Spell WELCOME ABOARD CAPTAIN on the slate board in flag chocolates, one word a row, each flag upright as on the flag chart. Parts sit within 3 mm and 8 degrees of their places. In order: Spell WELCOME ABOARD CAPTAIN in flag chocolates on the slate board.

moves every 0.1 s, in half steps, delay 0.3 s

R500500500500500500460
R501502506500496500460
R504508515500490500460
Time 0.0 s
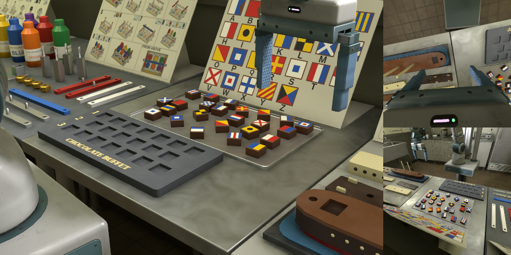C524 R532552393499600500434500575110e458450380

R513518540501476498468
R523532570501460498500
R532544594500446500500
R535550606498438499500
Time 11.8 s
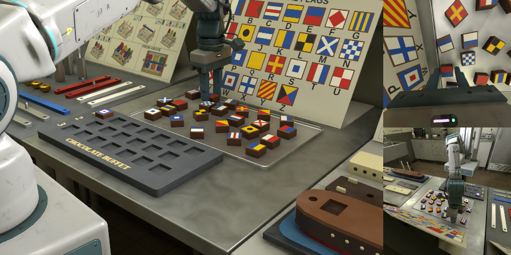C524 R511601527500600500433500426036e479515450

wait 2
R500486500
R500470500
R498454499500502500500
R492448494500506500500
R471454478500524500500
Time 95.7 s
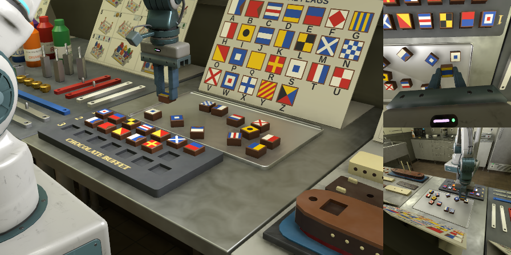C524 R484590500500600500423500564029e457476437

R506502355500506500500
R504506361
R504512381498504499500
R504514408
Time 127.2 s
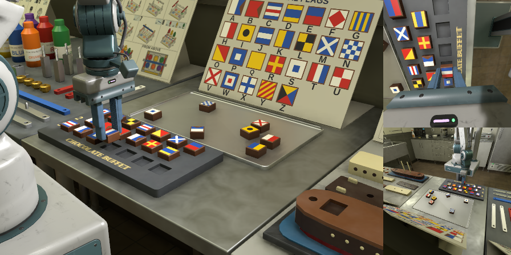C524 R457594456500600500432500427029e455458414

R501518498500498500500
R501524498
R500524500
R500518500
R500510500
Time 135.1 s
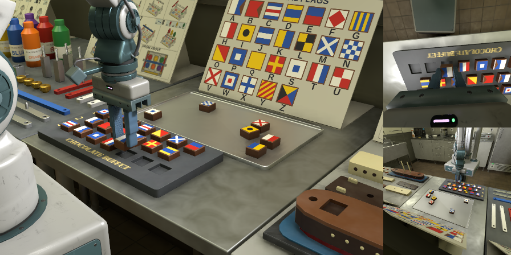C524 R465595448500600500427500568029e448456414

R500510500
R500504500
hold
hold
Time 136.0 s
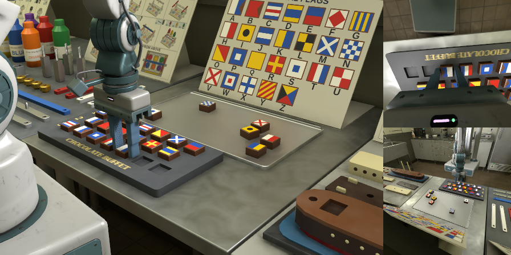C524 R465599448500600500427500568039e450459418

R500486500
R501476498
R504468501
R521470508500504500500
R547474520500506500500
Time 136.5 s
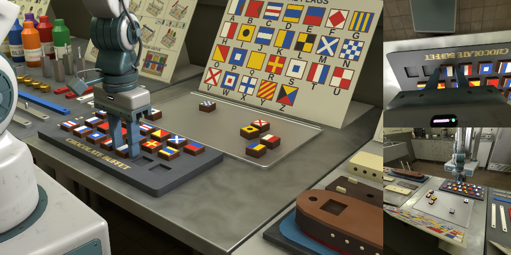C524 R465598448500600500427500568038e450459418

R577484530500508500500
R603492539500510500500
R617500545500512500500
R620502547500514500500
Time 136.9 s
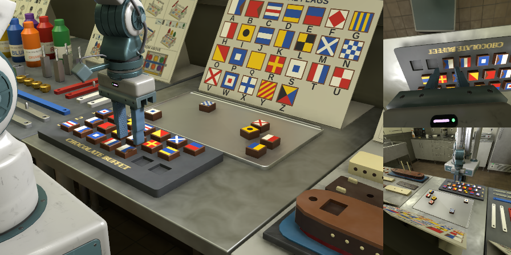C524 R469592450500600500428500569038e450456413

R618500546500514500500
R618500546500514500500
R618502546501512498500
R617506547501512498500
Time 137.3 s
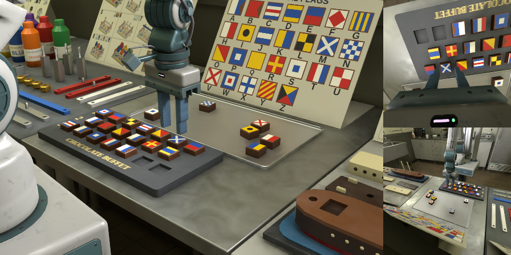C524 R491592459500600500434500575038e460462418

R608510543501512498500
R589514534500510500500
R559516524500506500500
R529516512501504498500
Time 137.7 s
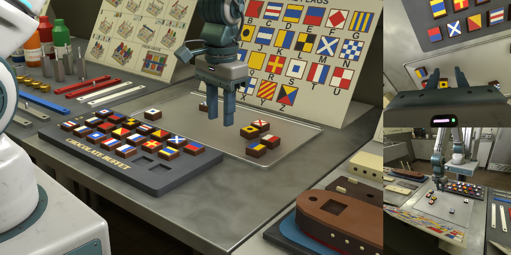C524 R515592468500600500441500581038e472471423

R509514504
hold
hold
hold
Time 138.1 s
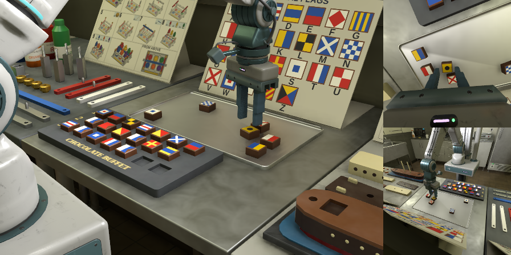C524 R528595473499600499445500584038e479480427

hold
hold
R500514500
R500524500
R500530500
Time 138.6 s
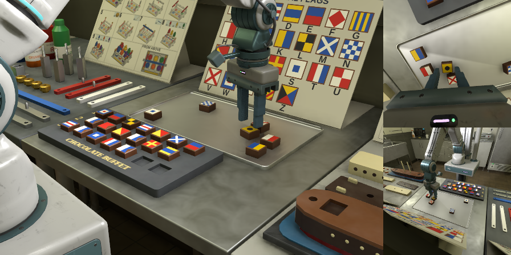C524 R529596473500600500446500584038e480480428

R500522500
R500512500
hold
R500502500
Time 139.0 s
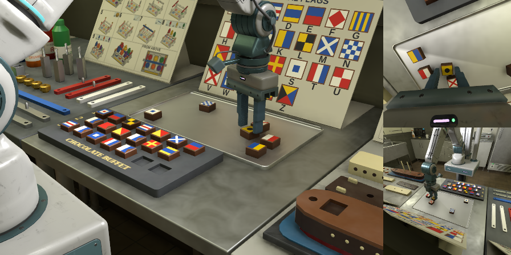C524 R529600473500600500446500584038e481483429

R498500499500498500462
hold
R500500500500500500500
hold
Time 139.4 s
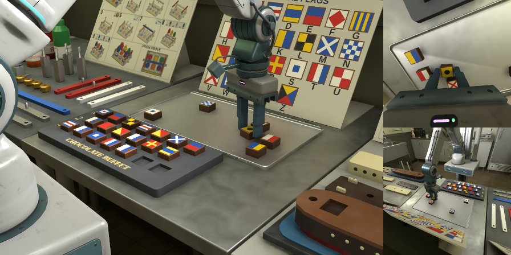C524 R529601473500600500446500584038e481483429

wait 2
R500484500
R500470500
R497454498
R492450494
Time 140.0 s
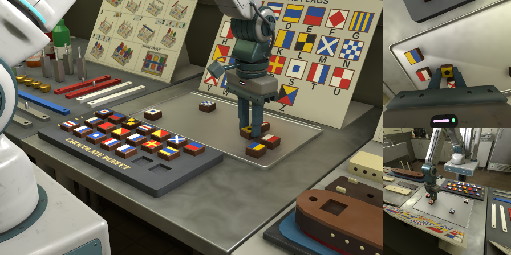C524 R529601473500600500445500584029e481483429

R472454481500496500500
R447466468500492500500
R420480453500490500500
R406492442499488502500
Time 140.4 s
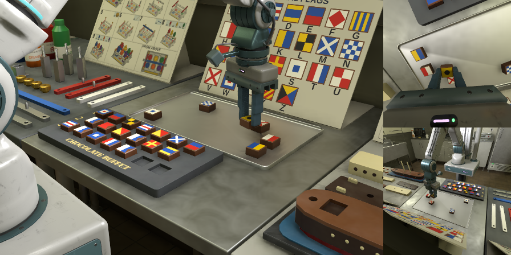C524 R528594473500600500445500584029e479479427

R399498437499488502500
R398500439499488502500
R397500438499486502500
R397500438499486502500
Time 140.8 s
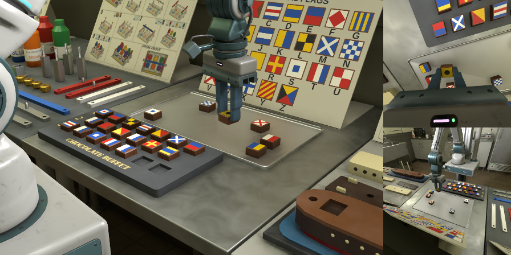C524 R514589464500600500440500580029e470468420

R398502439500488500500
R401506441500488500500
R415512449499490502500
R436516459499492502500
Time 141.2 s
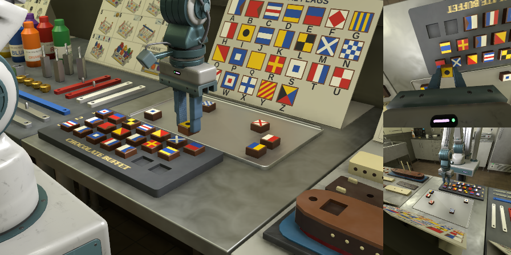C524 R493589452500600500433500574029e460459412

R462516477
R483514490
R497510498
R500506500500498500500
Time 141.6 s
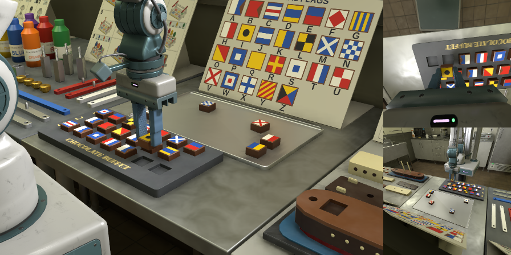C524 R476591442500600500428500569029e453455408

hold
R500500500
hold
hold
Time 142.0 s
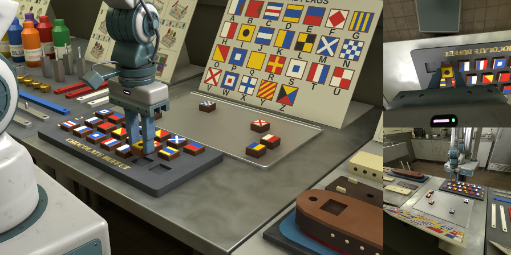C524 R474594440500600500427500568029e453455409

R500510500500502500500
R498518499
R500524500
R500524500
R500518500
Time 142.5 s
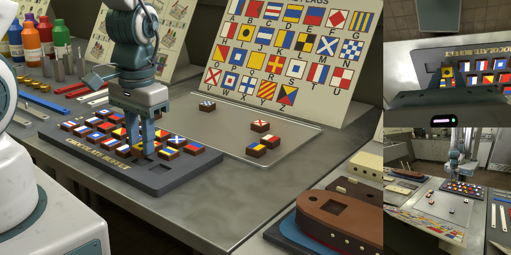C524 R474595440500600500427500568029e454456410

R500512500
hold
hold
hold
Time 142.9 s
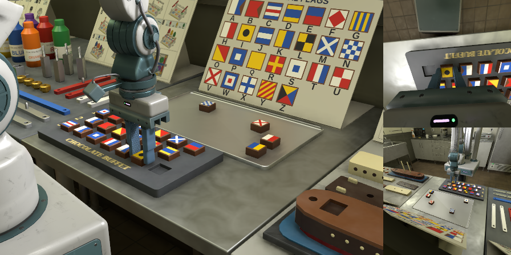C524 R474599440500600500427500568029e456458414

R500500500500500500510
R500500500500500500509
hold
hold
R501496498
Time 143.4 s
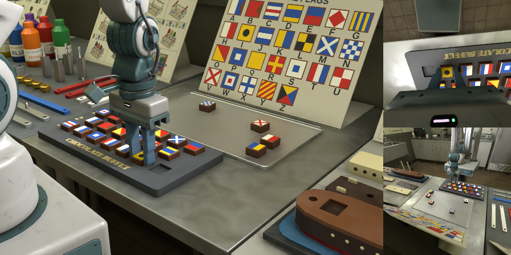C524 R474599440500600500427500568036e456459414

R501486498
R500476500
R500468503
R509468522
R523472547500498500500
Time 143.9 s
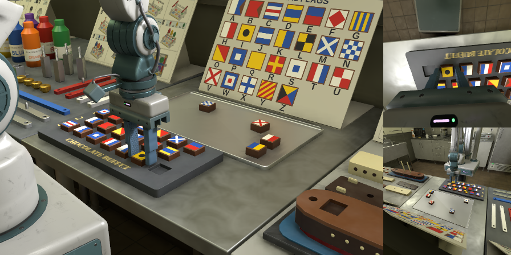C524 R474598440500600500427500568038e456458413

R535484576500496500500
R544494598500496500500
R550500610500496500500
R554500615500496500500
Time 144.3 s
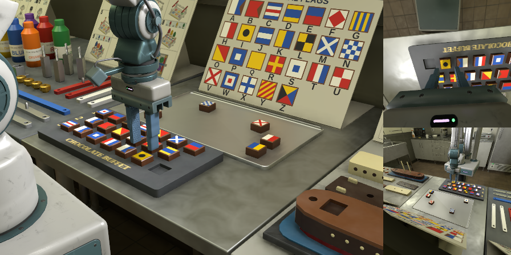C524 R476592444500600500427500568038e453456410

R554500615500496500500
R554500615500496500500
R552502614501494498500
R552500614
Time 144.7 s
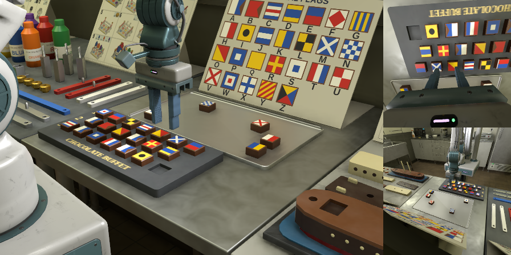C524 R485591465500600500425500566038e458463420

R552502614503496500500
R554506615502496501500
R549512604500494500500
R540514587
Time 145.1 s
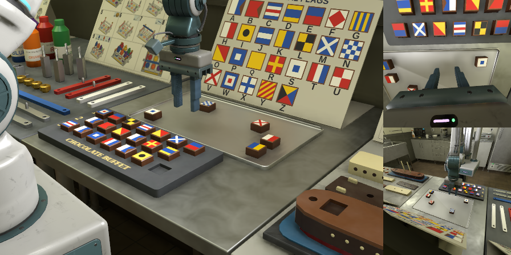C524 R496591489500600499423501563038e464474432

R527516558
R514516528
R504512508
R499506502
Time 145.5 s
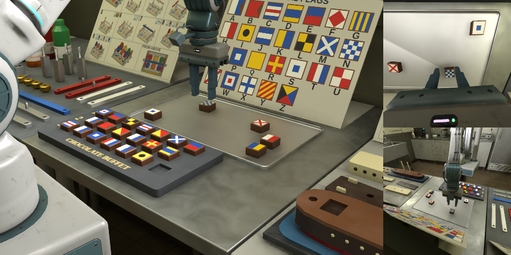C524 R506593509500600499421500561038e470490443

R500502500
hold
hold
R500500500
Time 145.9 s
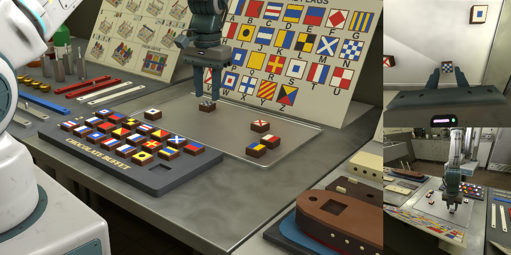C524 R508596513500600499421500561038e471495446

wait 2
R500512500500498500500
R500524500
R500528500
R500524500
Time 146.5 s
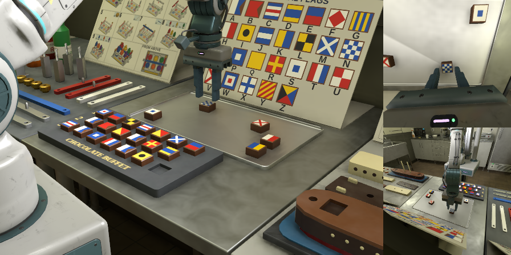C524 R508596513500600500421500561038e471495446

hold
hold
R500500500
R498500499500500500462
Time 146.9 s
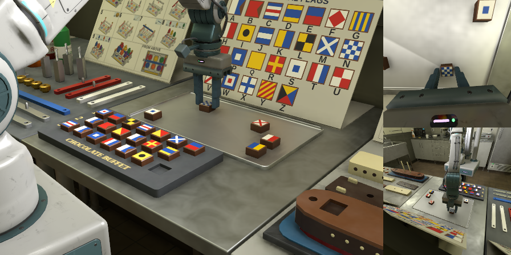C524 R508601513500600499420500560038e472498447

hold
R500500500
hold
hold
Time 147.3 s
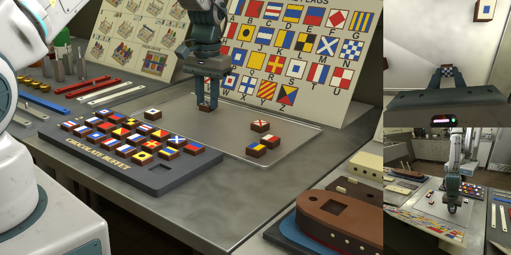C524 R508601513500600499420500561029e472498447

hold
R500486500
R501470498
R500454497
R497450488
R488456463
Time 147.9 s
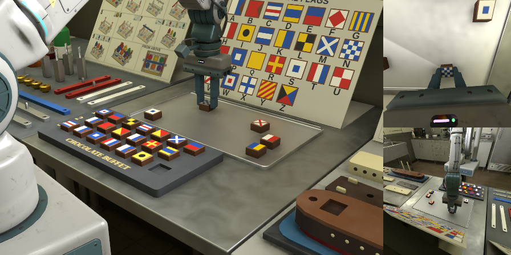C524 R508600513500600500420500560029e472498447

R480466433500502500500
R471480401500504500500
R466490382500506500500
R460498373499506502500
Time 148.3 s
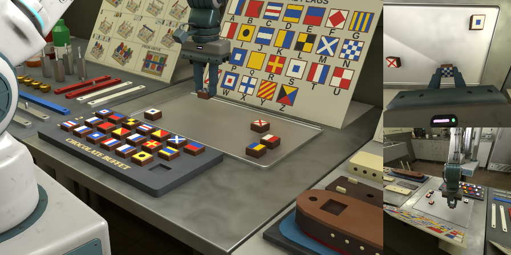C524 R506591509500600500420500560029e470490443

R460500373499504502500
R460500373499504502500
R461498371500504500500
R461498371500506500500
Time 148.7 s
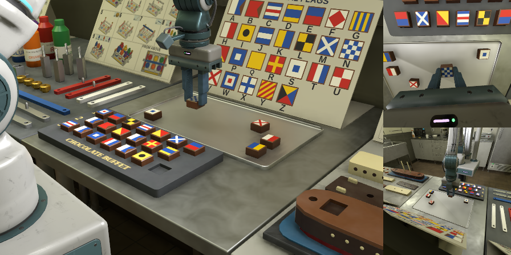C524 R499589485500600500423500563029e466474431

R461500371497506500500
R460504373497504500500
R461506378499504502500
R466510395
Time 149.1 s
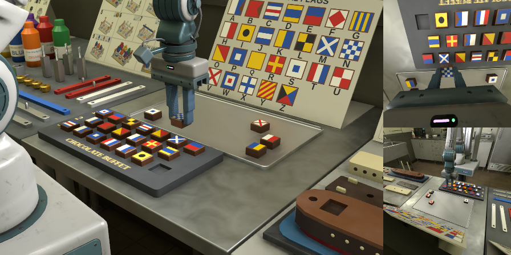C524 R491589459500600501425500566029e461462417

R474514418499504502500
R486518452
R496516479
R501510496
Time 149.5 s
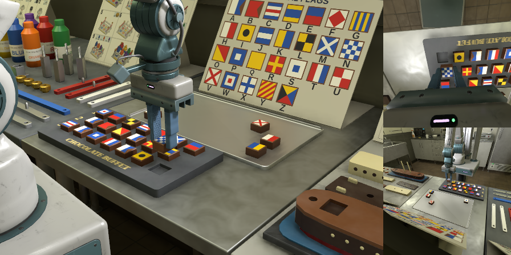C524 R483591436500600500426500568029e457455405

R500506500
hold
hold
hold
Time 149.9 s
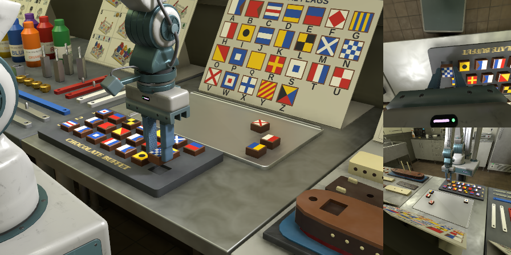C524 R482593432499600500427500568029e458455404

R500508500
R500518500501498498500
R500526500
R498524499
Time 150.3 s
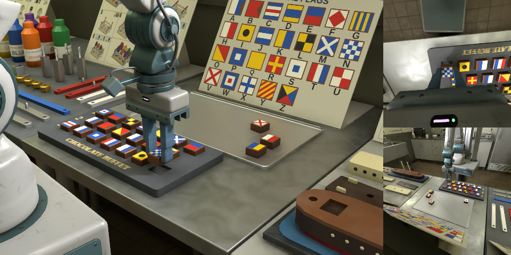C524 R482594432500600500427500568029e458455405

R498518499
R500512500
hold
hold
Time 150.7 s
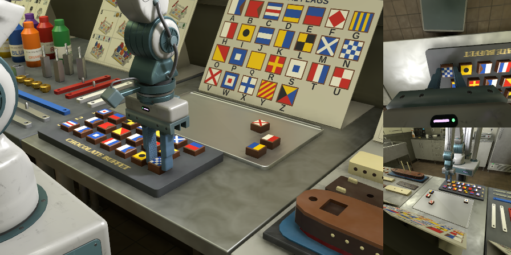C524 R482598432500600500426500568029e461458408

R500502500500500500510
R500502500500500500509
hold
hold
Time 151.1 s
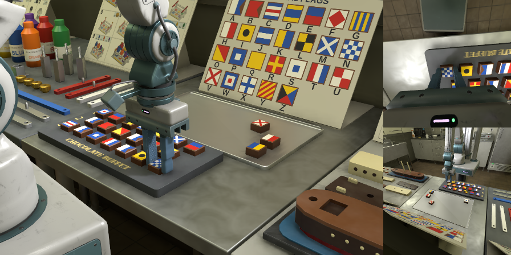C524 R482599432500600500426500568029e462458409

R500498500
R500486500
R500468500
R498444499
R496424495500500500532
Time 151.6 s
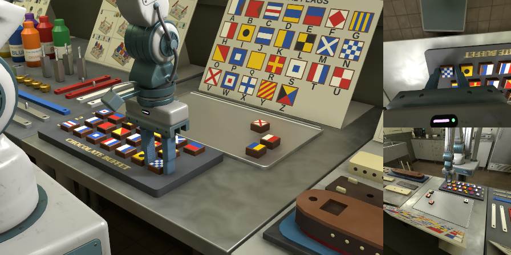C524 R482599432500600500426500568038e462458409

R490406490
R483396482500500500540
R478396476499500502540
R475406474
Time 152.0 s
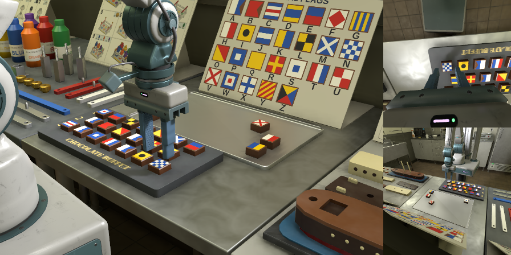C524 R482589432500600500426500568054e455453401

R478426476
R480448480
R490472487
hold
